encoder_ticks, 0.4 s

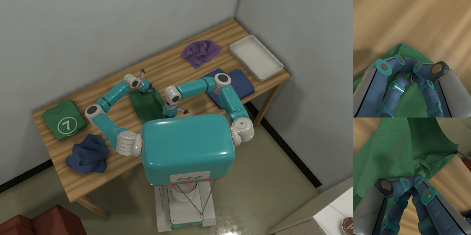R joints 83 12 -64 110 90 -92 -3, 248 68 922, -17 14 -98, -40 89 19, 0, tips 0 -7 124, 7 0 128, 0 7 128, -8 0 126. L joints 54 48 -54 91 -102 57 -19, 551 159 815, 27 -49 -83, 34 -76 56, 1, tips 0 5 123, 9 0 123, 0 -10 121, -8 0 123. Torso joints 389. Base. Camera -500 107 2351, 47 -5 -88, -11 -99 0
2997,2190,1325,3301,3067,1004,2015,0,0,-7,124,7,0,128,0,7,128,-8,0,126,2668,2597,1437,3084,883,2698,1828,1,0,5,123,9,0,123,0,-10,121,-8,0,123,389,0,0,2048

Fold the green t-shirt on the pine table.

2997,2180,1314,3307,3040,1017,2026,0,0,27,92,-46,0,69,0,-47,69,36,0,72,2656,2609,1432,3117,829,2677,1864,0,0,-28,93,-32,0,77,0,28,82,34,0,76,389,0,0,2048
